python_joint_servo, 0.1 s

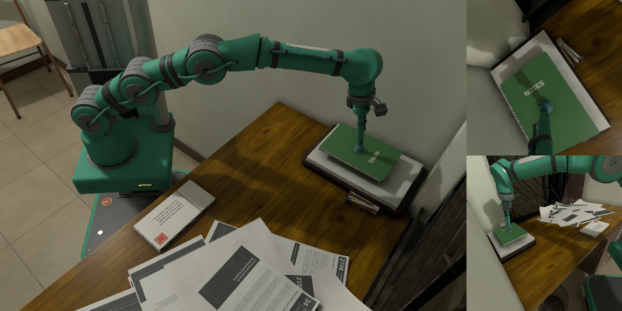R joints -81 56 0 40 -24 83 -144, 189 802 79, 4 25 -97, 36 -91 -22, 0. Torso joints 381. Camera 873 355 833, -67 5 -74, 7 100 0
arm.servo_j([-1.410, 0.973, 0.002, 0.692, -0.415, 1.445, -2.515])
arm.gripper.move(0.000)
torso.move(0.381)

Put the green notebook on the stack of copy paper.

arm.servo_j([-1.400, 1.055, -0.028, 0.608, -0.422, 1.470, -2.535])
